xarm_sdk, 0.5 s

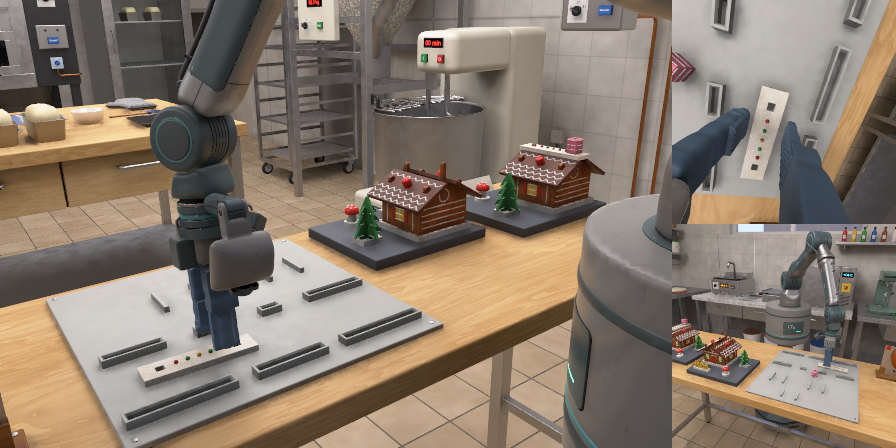R 572 74 865, -10 8 -99, -80 58 13, 43. Base. Camera 186 632 1236, 36 -87 -33, -93 -37 -3
arm.set_servo_cartesian([572.3, 73.9, 865.0, 172.6, 0.1, -125.9])
arm.set_gripper_position(407)
base.move(0.0, 0.0, 0.0)

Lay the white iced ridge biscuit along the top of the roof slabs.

arm.set_servo_cartesian([575.2, 72.0, 841.6, 172.6, 0.1, -125.9])
base.move(0.0, -0.1, 0.0)
